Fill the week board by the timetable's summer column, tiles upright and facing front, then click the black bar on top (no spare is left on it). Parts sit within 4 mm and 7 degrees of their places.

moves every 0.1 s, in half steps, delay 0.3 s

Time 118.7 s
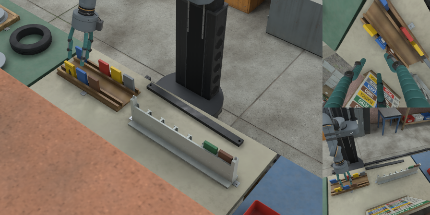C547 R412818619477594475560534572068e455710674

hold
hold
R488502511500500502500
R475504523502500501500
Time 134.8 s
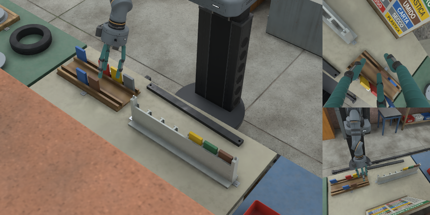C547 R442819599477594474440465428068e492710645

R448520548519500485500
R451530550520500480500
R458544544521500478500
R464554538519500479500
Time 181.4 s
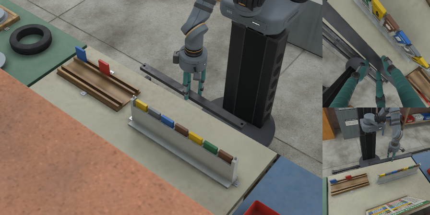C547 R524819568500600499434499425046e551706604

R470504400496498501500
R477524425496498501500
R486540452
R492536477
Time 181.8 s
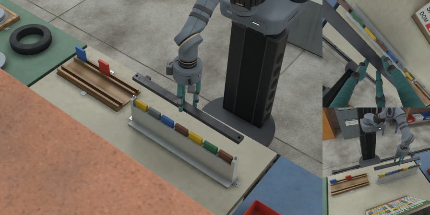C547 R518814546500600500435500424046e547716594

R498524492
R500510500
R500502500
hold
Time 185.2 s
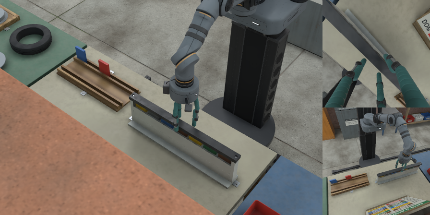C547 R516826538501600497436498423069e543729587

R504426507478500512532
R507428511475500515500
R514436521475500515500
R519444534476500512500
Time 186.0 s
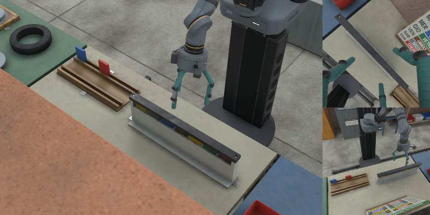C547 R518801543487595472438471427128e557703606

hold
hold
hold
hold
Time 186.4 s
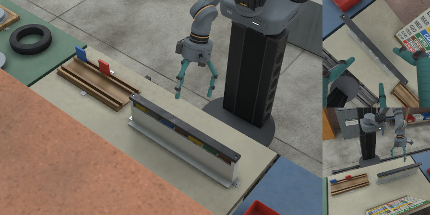C547 R521799548485594469439467428128e560698611

hold
hold
hold
hold
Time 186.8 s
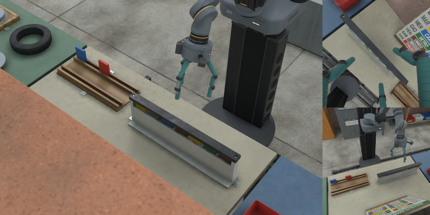C547 R521799548486594469439467428128e560699611

hold
hold
hold
hold
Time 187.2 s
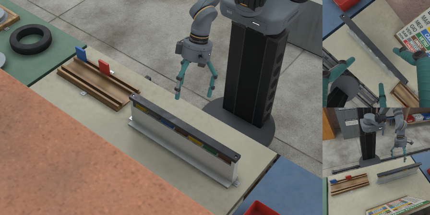C547 R521799548486594469439467428128e560699611

done
